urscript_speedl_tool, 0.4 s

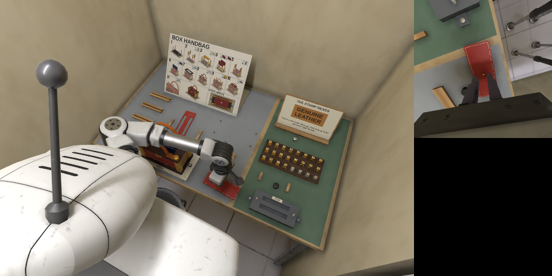R 19 951 409, 0 100 0, -54 0 -84, 20. Base. Camera 1007, -4 84 54, 100 4 0

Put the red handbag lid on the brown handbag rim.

speedl(in_tool([-0.005, 0.000, 0.062, 0.00, 0.00, 0.00]), a=5)
rq_move(209)
set_base([0.000, 0.000, 0.000])
